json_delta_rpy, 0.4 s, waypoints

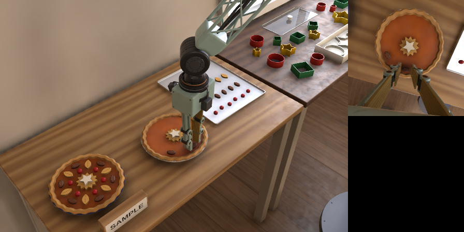R 641 -571 66, 0 0 -100, -99 -17 0, 35. Camera 1292 67 998, -49 -55 -67, -74 67 -1

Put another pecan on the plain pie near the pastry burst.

{"arm": {"position": {"x": -32.7, "y": -17.1, "z": 32.9}, "rotation": {"roll": -0.2, "pitch": -0.1, "yaw": 10.6}, "grip": 0.25}}
